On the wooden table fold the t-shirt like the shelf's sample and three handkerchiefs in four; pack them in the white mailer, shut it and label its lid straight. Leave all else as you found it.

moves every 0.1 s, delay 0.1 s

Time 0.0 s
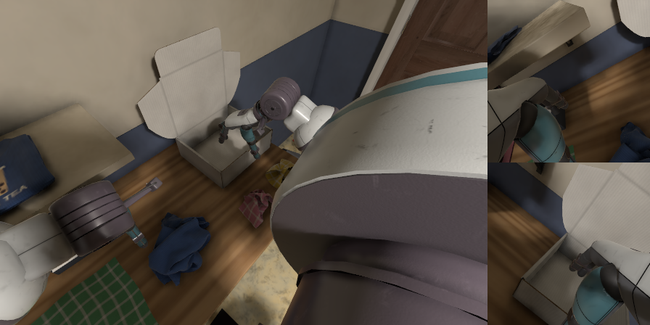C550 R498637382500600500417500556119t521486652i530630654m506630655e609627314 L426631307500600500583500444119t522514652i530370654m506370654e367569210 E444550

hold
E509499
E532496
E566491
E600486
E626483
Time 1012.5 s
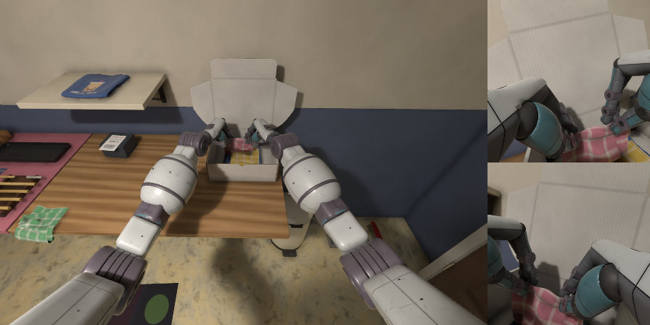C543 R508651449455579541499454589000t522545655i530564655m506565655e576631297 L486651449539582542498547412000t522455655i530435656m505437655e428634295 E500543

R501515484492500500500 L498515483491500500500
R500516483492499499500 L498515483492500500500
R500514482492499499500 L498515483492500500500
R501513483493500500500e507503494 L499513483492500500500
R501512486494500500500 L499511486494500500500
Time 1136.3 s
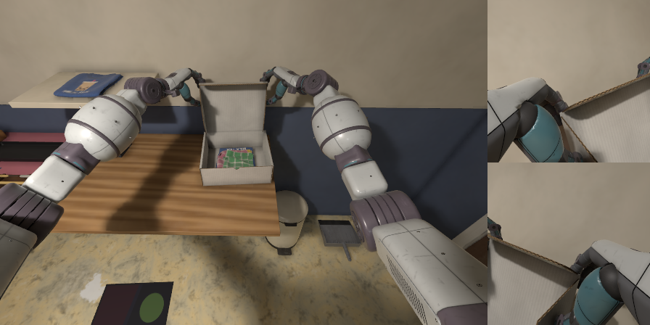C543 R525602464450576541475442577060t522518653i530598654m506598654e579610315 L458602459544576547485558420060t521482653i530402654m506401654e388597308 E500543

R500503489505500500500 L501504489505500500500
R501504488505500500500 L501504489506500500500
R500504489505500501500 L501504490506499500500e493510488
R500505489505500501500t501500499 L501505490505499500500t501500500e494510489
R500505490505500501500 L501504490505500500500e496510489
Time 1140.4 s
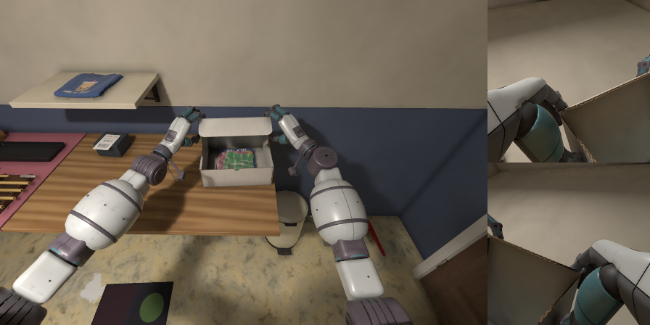C543 R527621431449538577477408531060t521518653i530598654m506598654e572648274 L460621427541538583481593467061t522483653i530402654m506401654e384630271 E500543

R499509493505500500500i500500501e486507492 L501509493504500500500t501499499
R500509493505500500500e490506492 L501509493504500500500
R500509493504500500500i499500500e493505492 L501509493505500500500
R500507494504500500500e496503493 L501507494504500500500
R500506496e499502495 L500505496502500500500
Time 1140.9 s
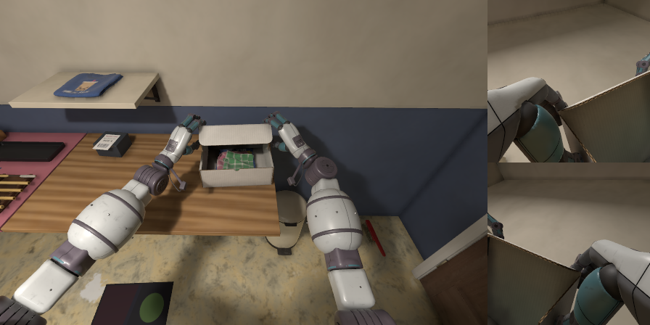C543 R527625428449532580477405523061t522517653i530598655m506598654e567651270 L460625423540531586481595475060t521482652i530402654m506401654e385632268 E500543

R500503498501500501500e500501497 L500502499501500500500t501500501
Re500501499
hold
hold
R500501500501500499500 L500502500501500501500t502500500
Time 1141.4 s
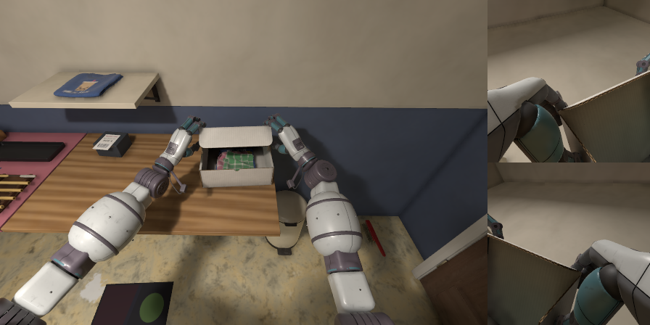C543 R528626427449531581478405522061t522517653i529598655m506598654e567651269 L460626423540530586480595476060t521482653i530402654m506401654e385632268 E500543

R501503499502499498500t501501501 L500504499502501502500
R501506497503498497500i501499500 L500506498502502504500
R502507497504497496500 L500506497503503505500
R502507497504496495500 L500507497503503505500
R502507497504497495500 L500508497503503505500
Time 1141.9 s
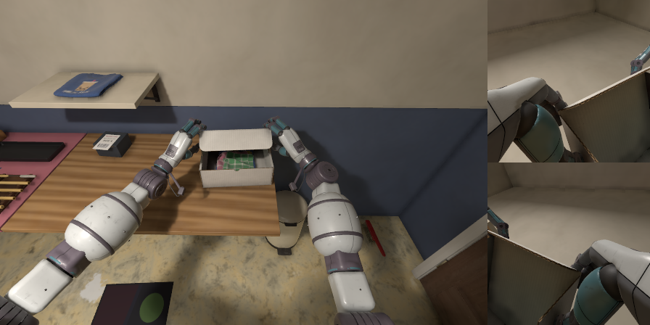C543 R528628426448529580471406516061t522518654i530598655m506598654e568651270 L460628422541529586473594481060t522482653i530402654m506401654e381629269 E500543

R501508497504497495500t500501499 L500507497503503505500t500500501
R501508497504497496500 L499507497503503505500
R501506498503497496500e509497503 L500506497503503504500
R500505498502498497500t500501500e512497502 L500505498502502503500
Ri499499500 Lt499500499
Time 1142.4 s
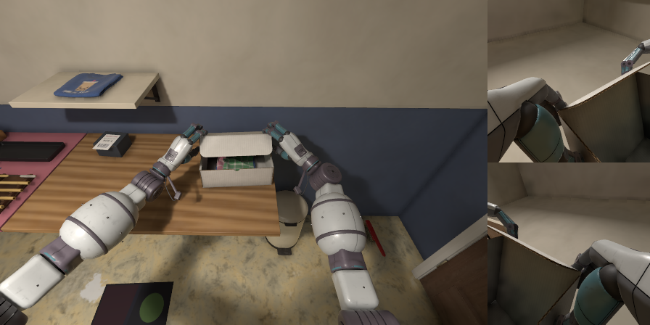C543 R529631425447528580463407508061t522518653i530599655m506598654e571650271 L460632420543528586465593487061t522482654i530402654m506401654e378625270 E500543

Rt499501500 L500501500t499500499
Ri499498500
Ri500498500
R501499501t500502500i500499500m500498500
R503494503t501501500m501500500
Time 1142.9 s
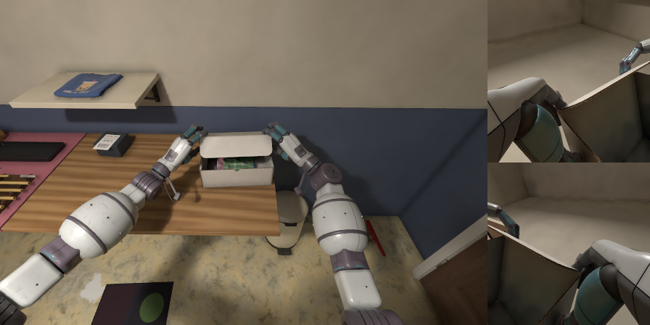C543 R529632424446528580463407508060t521518653i529599655m506598654e571650271 L460632420543528586465593487060t521482653i530402654m506401654e377625271 E500543

R505486507500499500500t501506500i500496500m500498500
R507476510t501512498i500492499m500496499
R507471512t501516498i500490499m500495499
R504472509496503499500t500498500i501499500m500498500
R500477506491506498500e530493500
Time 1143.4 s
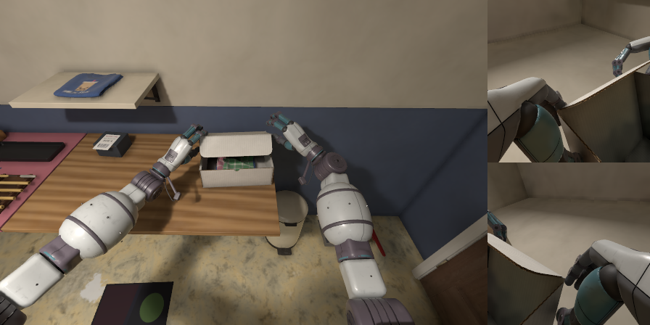C543 R531620429447530579463408510040t522531652i529590654m506593654e576646276 L460632420543528586465593487061t521482653i530402654m506401654e377625270 E500543

R496482502488509498500e543491497 Li500500501
R494485500487510498500e553484499
R493490498489508499500e549481502 L500500500
R495490498493506500500e537481504 Li500502500
R494493498494504499500e517490503
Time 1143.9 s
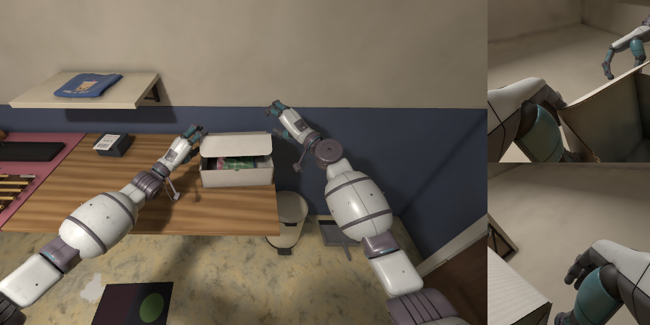C543 R529614430459547578463413534052t522522653i530594654m506594654e599638277 L460632420543528586465593487061t521482653i530401655m506401654e377625271 E500543

R493492499494504499500e498499503
R491492499492506499500e468514500
R491489499490508499500e444522500 Li500501499
R489490498487509498500e436520502
R486493497486510498500e444512506
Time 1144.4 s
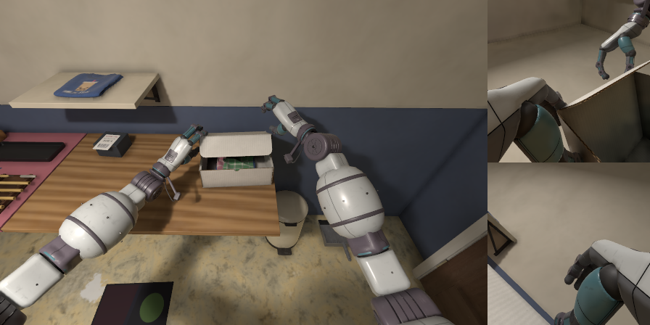C543 R525610429468560573466421551052t522522653i530594654m506594654e583644278 L460632420543528586465593487061t521482653i530402654m506401654e377625271 E500543

R482495495486511498500e453506507
R479498493486511498500e460502508
R476498492486511497500e467498511
R475499491486511497500e473495513
R474500491486510498500e478493516
